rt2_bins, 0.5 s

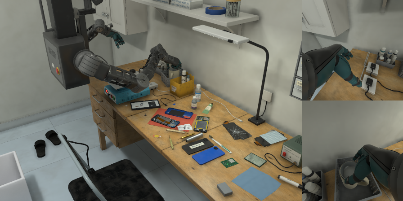R 741 -48 117, 36 38 -85, 72 -69 0, 47, tips 15 4 125, 15 90 126, 6 43 73, -10 40 66. L 480 285 254, 32 -34 -88, -73 -68 0, 89, tips 15 5 125, 21 -99 126, 4 -99 125, -13 -100 122. Camera -446 -1653 929, 46 75 -48, 85 -53 -3

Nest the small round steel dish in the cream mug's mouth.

0 114 118 169 126 128 128 130 128 129 128 128 127 128 128 128 128 128 128 128 128 128 128 128 128 128 18 128 128 128 128 128 128 128 128 128 128 128 128
